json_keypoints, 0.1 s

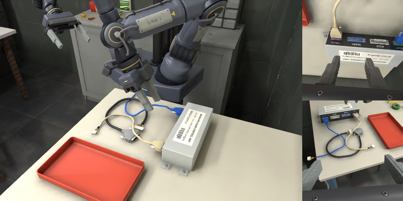R 429 -70 1143, 13 81 -56, 99 -8 11, 110. L 479 317 1053, -9 51 -85, -98 -18 0, 43. Camera 970 656 1487, -67 -47 -58, -57 82 0
{"right": {"points": [413.6, -167.7, 1210.9, 365.1, -64.5, 1135.8, 493.8, -75.4, 1150.3]}, "left": {"points": [489.9, 255.5, 1155.9, 447.7, 311.4, 1053.5, 509.9, 322.7, 1053.5]}}

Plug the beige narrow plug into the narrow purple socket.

{"done": true}
